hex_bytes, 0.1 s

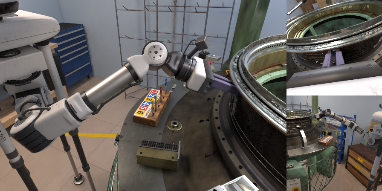R 226 257 429, 92 36 -17, -19 0 -98, 11. Base. Camera 1575, -2 53 84, 100 4 0

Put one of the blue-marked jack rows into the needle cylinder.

7EB8078127FF7DD7FBFF0800800800
